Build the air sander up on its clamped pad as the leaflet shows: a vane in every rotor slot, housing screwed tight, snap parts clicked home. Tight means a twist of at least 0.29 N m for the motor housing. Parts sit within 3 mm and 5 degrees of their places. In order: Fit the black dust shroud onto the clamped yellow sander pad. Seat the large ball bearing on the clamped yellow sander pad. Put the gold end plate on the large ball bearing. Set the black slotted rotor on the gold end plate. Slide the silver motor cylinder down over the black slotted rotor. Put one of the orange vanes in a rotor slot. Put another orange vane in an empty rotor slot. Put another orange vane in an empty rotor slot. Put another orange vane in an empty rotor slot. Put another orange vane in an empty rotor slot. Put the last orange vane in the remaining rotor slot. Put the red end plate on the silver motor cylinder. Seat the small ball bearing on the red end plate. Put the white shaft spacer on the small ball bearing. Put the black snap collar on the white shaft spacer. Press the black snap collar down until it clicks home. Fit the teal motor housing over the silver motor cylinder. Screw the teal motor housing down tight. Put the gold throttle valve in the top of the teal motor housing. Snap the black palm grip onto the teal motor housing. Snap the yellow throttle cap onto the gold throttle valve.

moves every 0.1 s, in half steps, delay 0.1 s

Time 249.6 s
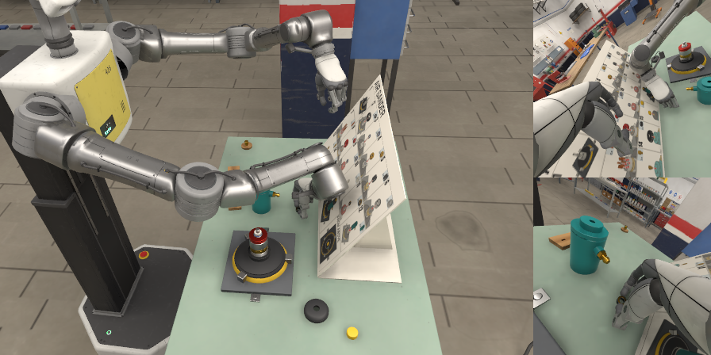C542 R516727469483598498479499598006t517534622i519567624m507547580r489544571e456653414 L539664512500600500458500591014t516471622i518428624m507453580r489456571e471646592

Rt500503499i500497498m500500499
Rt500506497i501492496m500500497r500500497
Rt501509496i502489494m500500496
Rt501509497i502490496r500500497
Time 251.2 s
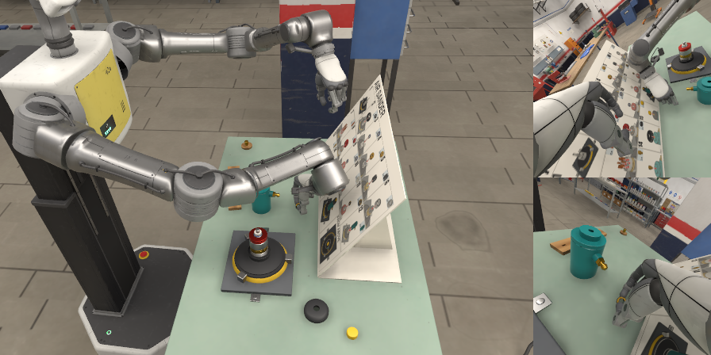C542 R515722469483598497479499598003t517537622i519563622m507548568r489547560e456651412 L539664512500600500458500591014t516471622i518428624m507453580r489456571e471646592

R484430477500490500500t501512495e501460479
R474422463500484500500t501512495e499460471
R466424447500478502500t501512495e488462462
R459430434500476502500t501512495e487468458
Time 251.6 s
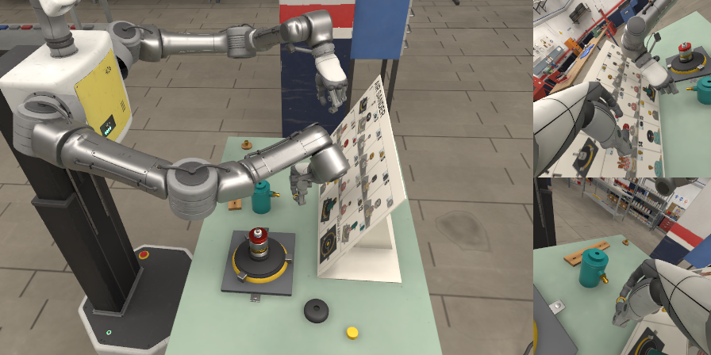C542 R513708464484599496472499596003t517537622i519563622m507549568r489547560e455642405 L539664512500600500458500591014t516471622i518428624m507453580r489456571e471646592

R453440427500474502500t501512495e482472455
R449450422500472502500t501512495e481472455
R448456418500470502500t501512495
R448462416500472502500t501512495
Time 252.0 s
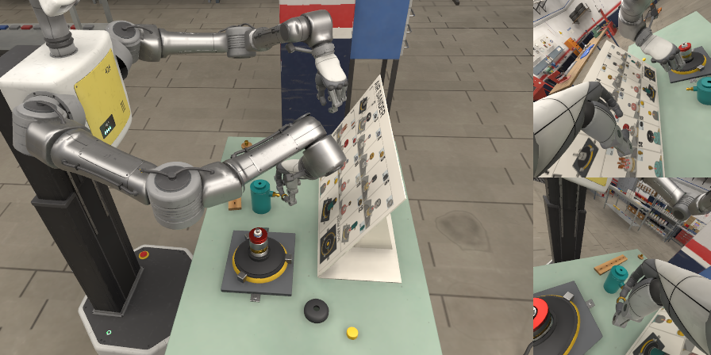C542 R504695449485599493454499589003t517537622i519563622m507549568r489547560e449635392 L539664512500600500458500591014t516471622i518428624m507453580r489456571e471646592

R448466416499474502500t501512495i501493498
R449474422499478502500t501512495
R456484431499482502500t501512495e473488466
R465494443499488502500t501512495e477492473
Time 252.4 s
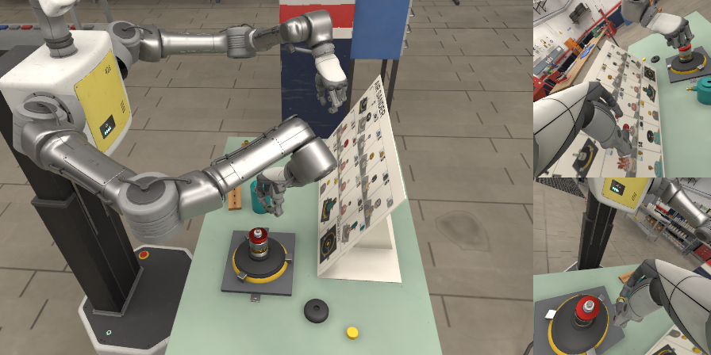C542 R493688432487599490438499578003t517537622i519563623m507549568r489547560e441631380 L538664512500600500458500591014t516471622i518428624m507453580r489456571e471646592

R473504457500492502500t501512495e483502482
R481512474t501512495e494508493
R488516486t501512495
R495510495499500502500t501512495
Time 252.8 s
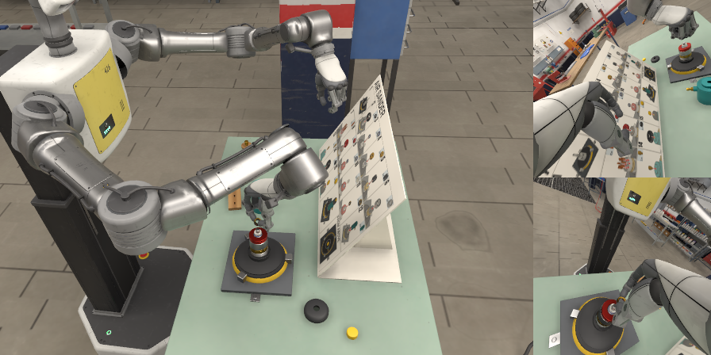C542 R487688422487599490433499574003t517537622i519563623m507549568r489547560e436630374 L538664512500600500458500591014t516471622i518428624m507453580r489456571e471646592

Rt501512495
Rt501512495
Rt501512495 L496498501
Rt501512495
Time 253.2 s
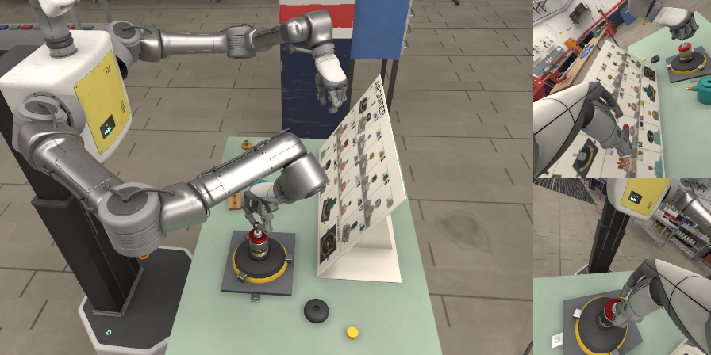C542 R487690421486598489433498574003t517537622i519563623m507549568r489547560e436631374 L538664512500600500458500591014t516471622i518428624m507453580r489456571e471646592

Rt501512495
Rt501512495
R499498502t501512495
Rt501512495
Rt501512495
Rt501512495
Rt501512495
R498500500497500497500t501512495
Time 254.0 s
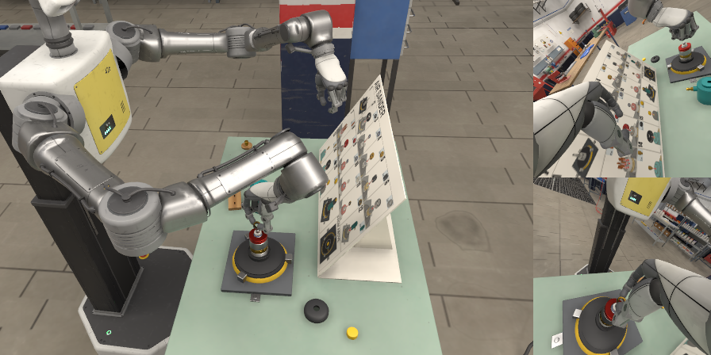C542 R487690421486598489433498574003t517537622i519563623m507549568r489547560e436631374 L538664512500600500458500591014t516471622i518428624m507453580r489456571e471646592

R497500503492500494500t501512495
R497498503487500489500t501512495
R495498505482500486500t501512495
R495498505480500485500t501512495
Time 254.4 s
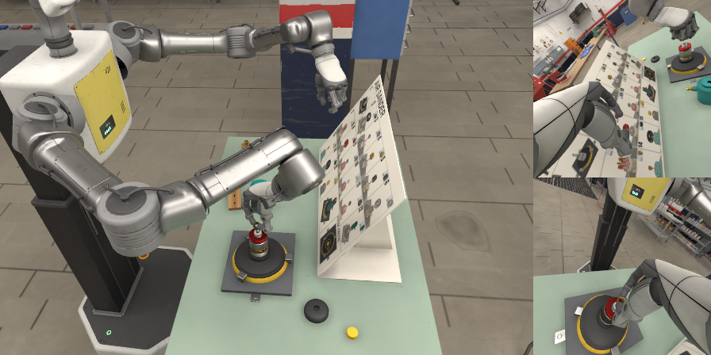C542 R487690421490598484433506574003t517537622i519563623m507549568r489547560e435630374 L538664512500600500458500591014t516471622i518428624m507453580r489456571e471646592

R495500505478500485500t501512495
R497500503480500486500t501512495
R497498503483500488500t501512495
R497502503489500490500t501512495i501493498
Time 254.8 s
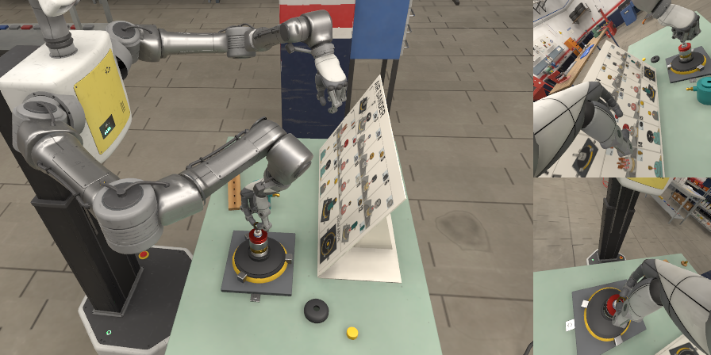C542 R487690422500595470434522572003t517537622i519563623m507549568r489547560e435627373 L538664512500600500458500591014t516471622i518428624m507453580r489456571e471646592

R497510503495500495500t501512495
R496516501t501512495
R498518500t501512494
R498512500t501512495
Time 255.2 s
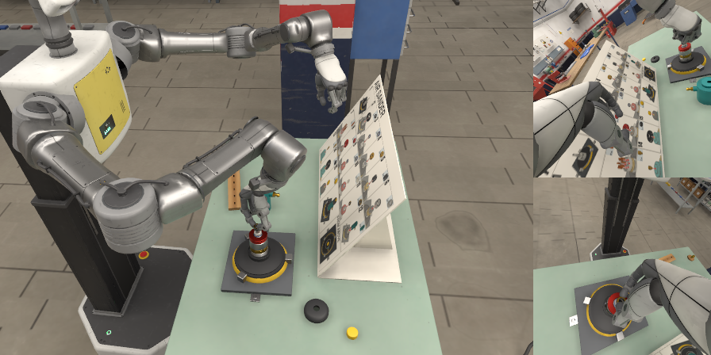C542 R487692422504593463436531570003t517537622i519564624m507549568r489547560e435627373 L538664512500600500458500591014t516471622i518428624m507453580r489456571e471646592

R498504500t501512495
Rt501512495
Rt501512495
Rt501512495
R498500500t502518492i503486494m500500501r500499501
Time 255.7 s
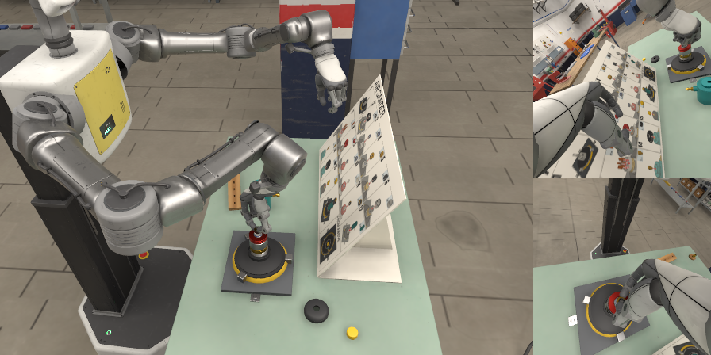C542 R487694422504593463436531570003t517537622i519564624m507549568r489547560e435628373 L538664512500600500458500591014t516471622i518428624m507453580r489456571e471646592

R498504500t502526487i504479488
R498508500t503526487i504478488
R498510500t503527487i503478488r500500499
R498514500t503528486m500500499
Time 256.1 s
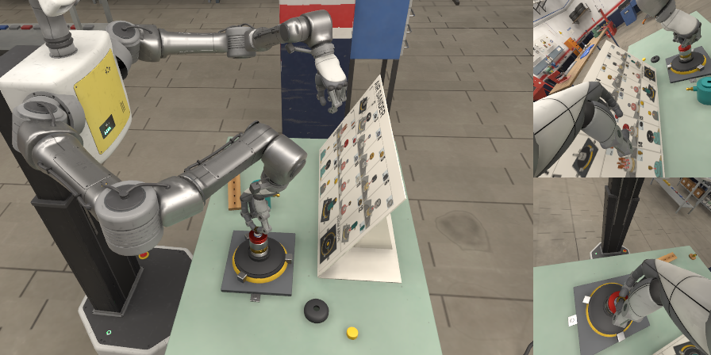C542 R487695422505593463436531570002t517537622i520563623m507549568r489546561e435629373 L538664512500600500458500591014t516471622i518428624m507453580r489456571e471646592

R498518499t503528486i504480490
R500518498t503528486
Rt503527488i504479488
R500514498t503527488
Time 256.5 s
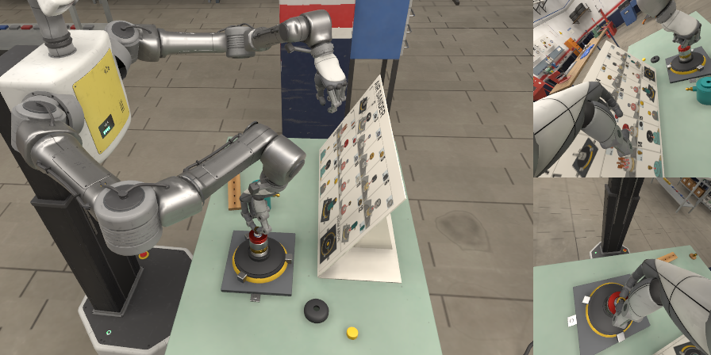C542 R487695422505593463436531570003t517536622i519561622m507549568r489546560e435629374 L538664512500600500458500591014t516471622i518428624m507453580r489456571e471646592

R500508498t503527488i504479488
R500502498t503527488e505494505
R500496498t503527488e506492507
R500494498t503527488
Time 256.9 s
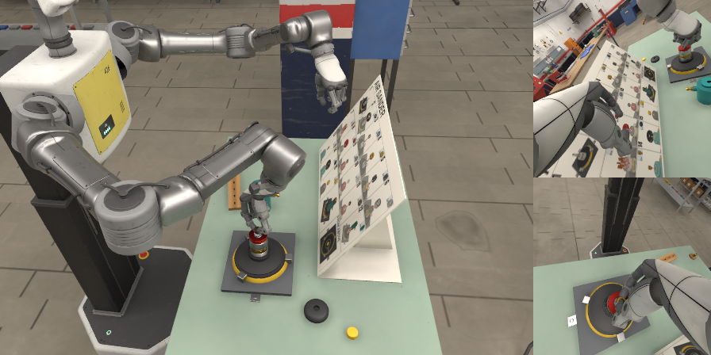C542 R487695422505593463436531570002t517536622i520561622m507549568r489546560e435628374 L538664512500600500458500591014t516471622i518428624m507453580r489456571e471646591

R500496498500500500500t503527487
Rt503527487
Rt503527487
Rt503527487
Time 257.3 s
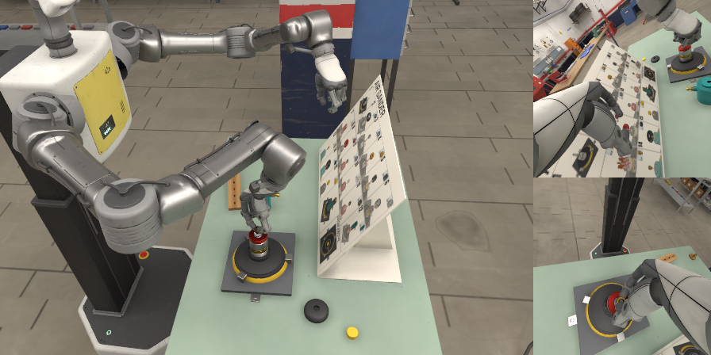C542 R487694422505593463436531570002t517537623i520561622m507549568r489546560e435628374 L538664512500600500458500591014t516471622i518428624m507453580r489456571e471646592

R498500499t501514494i502488494
Rt500500499i500499500
Rt500499500i500501500
R500500498t500499500
Rt500499500i500500499
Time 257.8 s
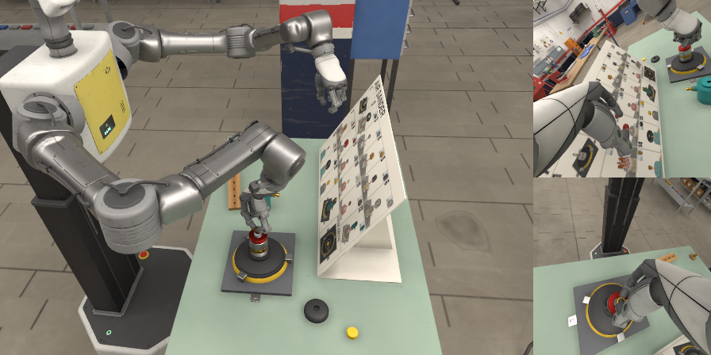C542 R487694422505593463436531570003t517536623i519563623m507549568r489546560e435628373 L538664512500600500458500591014t516471622i518428624m507453580r489456571e471646592

R500498500t500498500i500500499
R498496500t499494500i499504500m500500501r500500501
R498496499504500501500t499493500i499508501m500499506r500498505
R498496499506498500500i498509501r500499506
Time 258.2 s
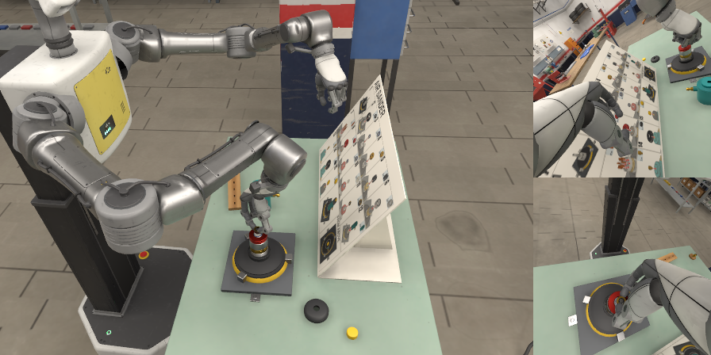C542 R487694422505593463436531570007t517534623i519566622m507549568r489546560e435628374 L538664512500600500458500591014t516471622i518428624m507453580r489456571e471646592

R498496500506498500500i499504501m500500506r500499506
R498496500506500500500t500500499m500500506r500499506
R498498500506500500500m500499506
R498498500504500501500r500499503
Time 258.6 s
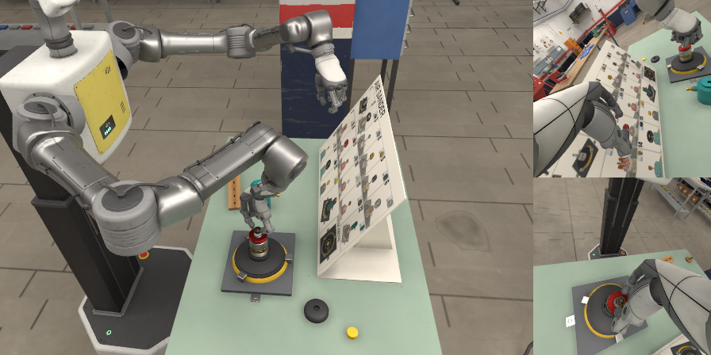C542 R487694422504594467435528571016t516528623i517573624m507548575r489545567e434628373 L538664512500600500458500591014t516471622i518428624m507453580r489456571e471646592

R498498500504500501500
R498496500506500500500m500500501
R498496500506498500500
R496498501506498500500
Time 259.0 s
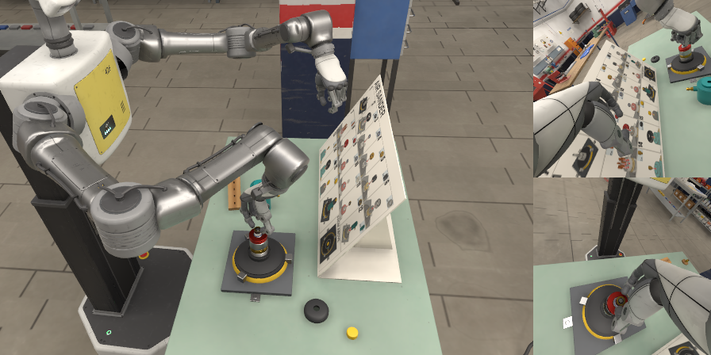C542 R487694422504596471435524572014t516529622i517573624m507547580r489543571e434628372 L538664512500600500458500591014t516471622i518428624m507453580r489456571e471646592

R496498501506500500500
R498498500506500500500
R500496500506500500500
R498496500504500501500
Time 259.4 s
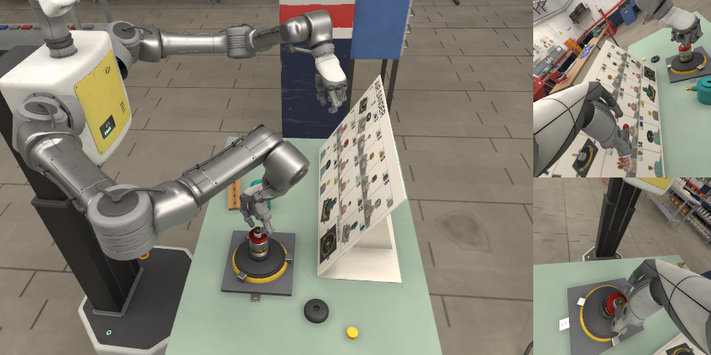C542 R487694422504597476434521573014t516529622i517573624m507547580r489543571e433629371 L538664512500600500458500591014t516471622i518428624m507453580r489456571e471646592

R498496500504500501500
R498498499506500500500
R498498499506500500500
R498498500506498500500
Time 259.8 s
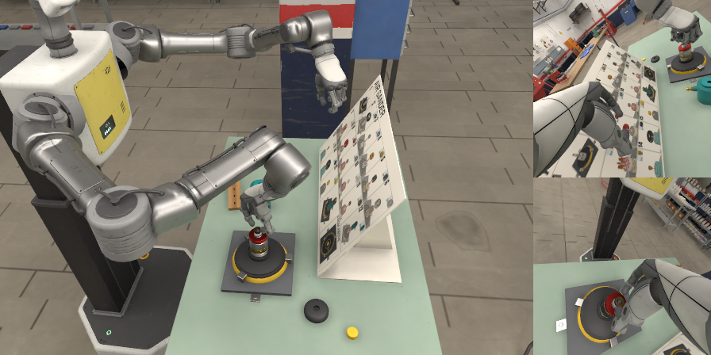C542 R487693422503598480434517573014t516529622i517573624m507547580r489543571e432630371 L538664512500600500458500591014t516471622i518428624m507453580r489456571e471646592

R498496500506498500500
R498496500506500500500
R498498500504500501500
R498498500504500501500
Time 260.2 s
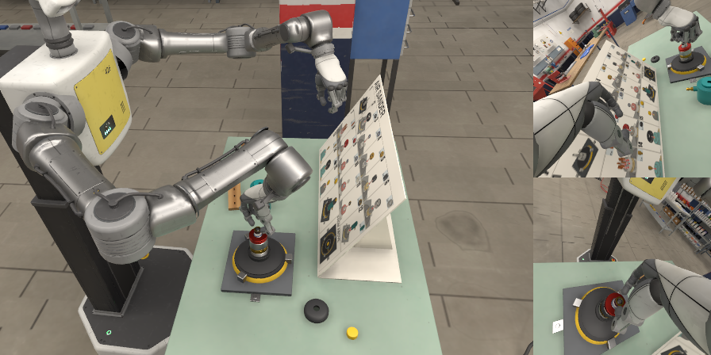C542 R488693422503599485433513573014t516529622i517573624m507547580r489543571e432630370 L538664512500600500458500591014t516471622i518428624m507453580r489456571e471646592

R498496500506500500500
R498496500506500500500
R498498500506498500500
R498498500506498500500
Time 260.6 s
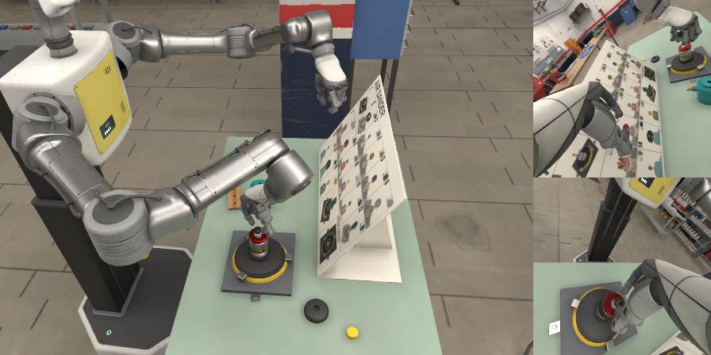C542 R488693422502599489433509574014t516529622i517573624m507547580r489543571e431631370 L538664512500600500458500591014t516471622i518428624m507453580r489456571e471646592

R498496500506500500500
R498496500504500501500
R498498500504500501500
R498498500506500500500
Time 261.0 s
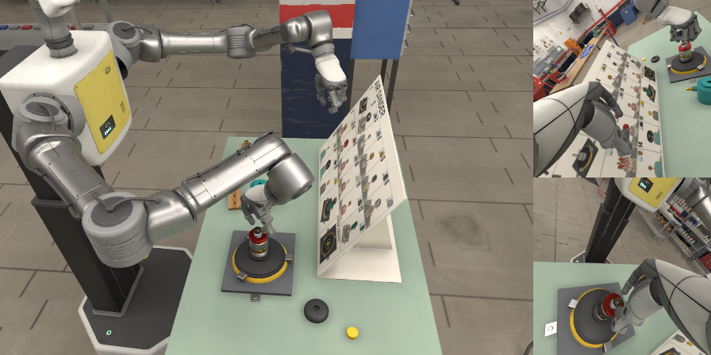C542 R488692422501600494433506574014t516529622i517573624m507547580r489543571e431631369 L538664512500600500458500591014t516471622i518428624m507453580r489456571e471646592

R498498500506500500500
R498498500506498500500t500503500i500496500
R496496501504498501500t501506500i501493500
R496496501504500501500t501509501i501490500
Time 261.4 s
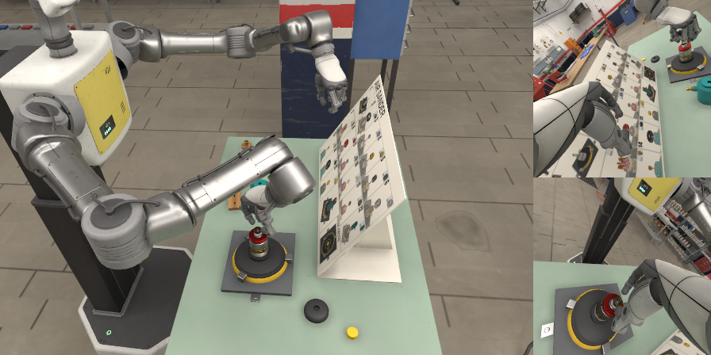C542 R488692422501600498432502574013t516530622i518572624m507547580r489543571e430632369 L538664512500600500458500591014t516471622i518428624m507453580r489456571e471646592

R498498500t501504501i501494500
Rt501505500i501495500
Rt501504498i501496498
Rt501511496i502489495m500500498r500501498
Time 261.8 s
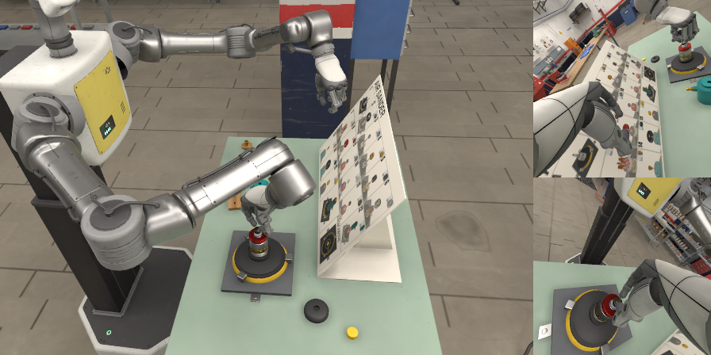C542 R488692422500600500432500574002t517537623i519563624m507547580r489543571e430633369 L538664512500600500458500591014t516471622i518428624m507453580r489456571e471646592

Rt500502499i500498499m500501500r500500501
Rt500506498i501494497m500500498r500500499
R498500500t499497502i499504502m500500501r500500501
R498504500
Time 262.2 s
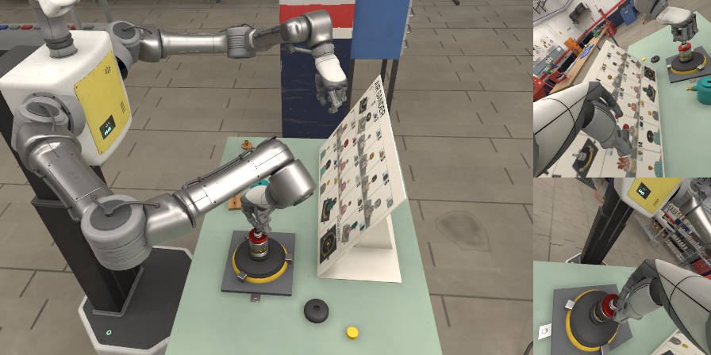C542 R488692422500600500432500574000t519544620i520557621m507547578r489543570e430633369 L538664512500600500458500591014t516471622i518428624m507453580r489456571e471646592

R498508500m500500502r500500501
R496508501
R498510500
R498514500t500499501i499502502
